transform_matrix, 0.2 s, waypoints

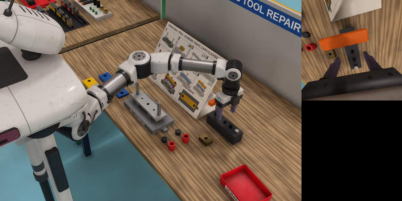R 849 -150 107, 0 -1 -100, 100 0 0, 70. Base. Camera -26 -871 1140, 42 62 -66, 82 -57 -1
matrix: 0.002 1.000 -0.002 0.849 1.000 -0.002 -0.005 -0.150 -0.005 -0.002 -1.000 0.107; gripper: 0.070
base: 0.000 0.000 0.000

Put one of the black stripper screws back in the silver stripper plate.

matrix: 0.003 1.000 0.005 0.850 1.000 -0.003 -0.007 -0.150 -0.007 0.005 -1.000 0.084
